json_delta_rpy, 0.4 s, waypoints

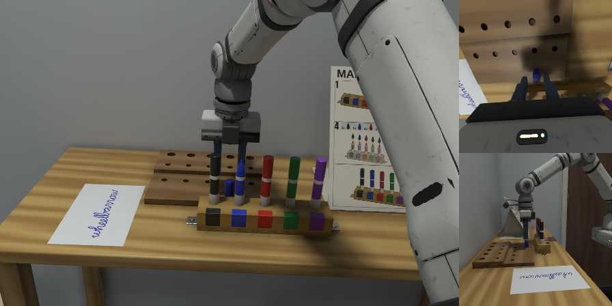R 671 171 73, 0 0 -100, -6 -100 0, 33. Base. Camera -69 219 463, 90 -6 -43, -4 -100 4

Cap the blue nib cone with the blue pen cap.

{"arm": {"position": {"x": -0.3, "y": -1.5, "z": -37.9}}, "base": {"forward": -0.1, "left": 0.0, "turn_left": 0.0}}
